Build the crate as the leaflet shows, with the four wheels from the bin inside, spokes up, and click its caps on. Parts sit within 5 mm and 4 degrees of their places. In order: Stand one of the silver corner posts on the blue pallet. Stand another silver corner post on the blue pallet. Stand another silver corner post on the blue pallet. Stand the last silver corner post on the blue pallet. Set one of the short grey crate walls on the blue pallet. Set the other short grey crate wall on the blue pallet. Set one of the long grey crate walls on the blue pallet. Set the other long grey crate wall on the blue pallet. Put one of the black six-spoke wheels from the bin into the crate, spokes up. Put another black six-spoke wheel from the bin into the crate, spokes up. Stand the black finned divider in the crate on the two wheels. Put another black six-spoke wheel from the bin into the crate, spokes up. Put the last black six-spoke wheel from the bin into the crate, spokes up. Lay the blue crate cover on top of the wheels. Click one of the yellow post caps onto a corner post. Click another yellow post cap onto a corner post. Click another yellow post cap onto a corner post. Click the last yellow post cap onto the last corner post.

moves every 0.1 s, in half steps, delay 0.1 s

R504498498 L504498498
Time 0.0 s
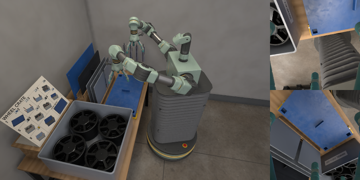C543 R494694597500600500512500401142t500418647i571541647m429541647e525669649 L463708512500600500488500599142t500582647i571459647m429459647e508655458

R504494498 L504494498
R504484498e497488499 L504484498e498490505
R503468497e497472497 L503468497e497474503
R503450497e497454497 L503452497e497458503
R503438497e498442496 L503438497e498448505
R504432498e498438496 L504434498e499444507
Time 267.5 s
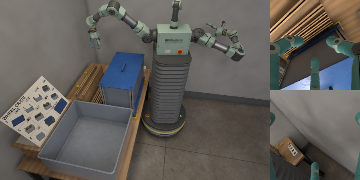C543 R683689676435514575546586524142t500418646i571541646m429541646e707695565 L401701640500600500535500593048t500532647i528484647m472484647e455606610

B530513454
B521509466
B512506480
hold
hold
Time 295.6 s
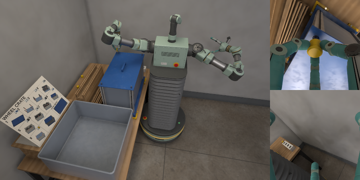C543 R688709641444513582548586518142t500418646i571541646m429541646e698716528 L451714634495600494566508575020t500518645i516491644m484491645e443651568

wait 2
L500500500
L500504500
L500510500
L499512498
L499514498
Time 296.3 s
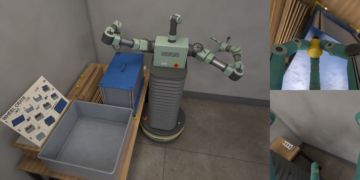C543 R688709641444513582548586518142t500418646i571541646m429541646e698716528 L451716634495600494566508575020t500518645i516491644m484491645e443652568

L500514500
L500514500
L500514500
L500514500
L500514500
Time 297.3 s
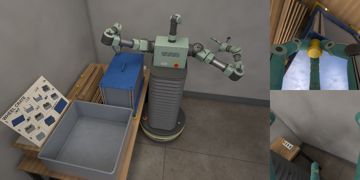C543 R688710641444513582548586519142t500418646i571541646m429541646e698716528 L451720634494600495566508575020t500518645i516491644m484490644e441654569

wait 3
L499500498
hold
Lt500487493i484509491m516509491
L500498500t500499500i498501500m502501500
L500496500t500501500i501500500m499499500
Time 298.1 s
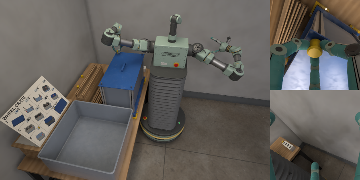C543 R688709641444513582548586519142t500418646i571541646m429541646e698716528 L451720634495600494566508575022t500519645i516490645m484490645e441654569

Lt500502500i502499500m498499500
L497484499t500503499i502499499m498499499
L497458499t500508500i506497500m494497500
L488434508502494499500t500509501i509495501m491495501
L468422527504484500500t500508501
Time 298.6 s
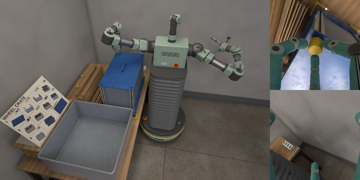C543 R688709641444513582548586518142t500418646i571541646m429541646e698716528 L450715634495600494565508575037t500527645i523487645m477487645e443651568

L443432549507472501500t500504501
L423454567509462500500t500502501i502499501m498499501
L409484580511456500500e475510562
L404512584511454500500t500501500e465530568
L408544578512456501500
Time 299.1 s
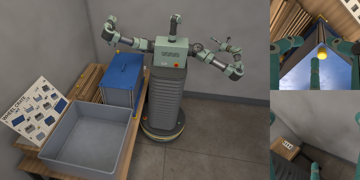C543 R688710641444513582548586518142t500418646i571541646m429541646e698716528 L435707648496600499544502590047t500532647i527484647m472484647e441649578

L422578566510462502500
L440606551508470503500
L459626536505480502500
L471634524505486502500
L480634518504490500500
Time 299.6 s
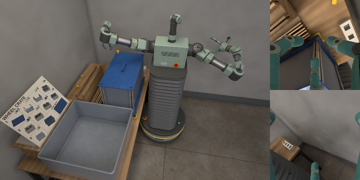C543 R688709641444513582548586518142t500418646i571541646m429541646e698716528 L423728659495600503524498597047t500532646i527484647m473484647e434662588

L482620514503490501500e481558522
L487596510503492501500
L492566506
L495534502
hold
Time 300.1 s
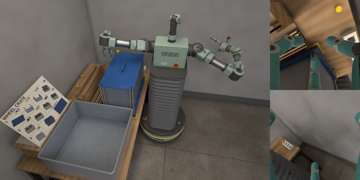C543 R688709641444513582548586518142t500418646i571541646m429541646e698716528 L420747661495600504519497598047t500532646i527484647m473484647e431670591

hold
L501498497
hold
hold
B508500500
B521500500
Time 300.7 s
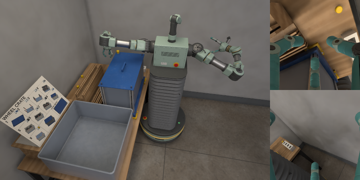C543 R688709641444513582548586519142t500418646i571541646m429541646e698716529 L420747661495600505519496598047t500532646i527484647m473484647e431670592

B536500500
B546500500
B551501500
B547501500
B536500500
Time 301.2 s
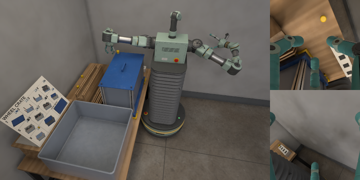C543 R692710665444514582548586518142t500418646i571541646m429541646e702716551 L424748685494600504519497598047t500532646i527484647m473484647e435670614

B521500500
hold
hold
hold
hold
